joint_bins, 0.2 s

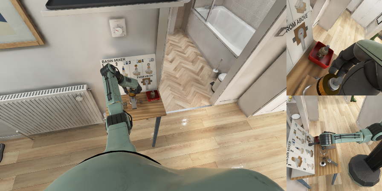R joints 13 40 57 -37 -101 92, 671 -266 994, 0 0 -100, -37 -93 -1, 47, tips 20 23 149, 31 88 150, 8 89 149, -13 51 72. Torso joints 785. Camera 95 -36 1758, 53 -30 -80, -49 -87 0

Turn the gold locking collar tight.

129 111 157 129 146 82 119 128 125 128 128 130 128 128 131 128 128 128 128 128
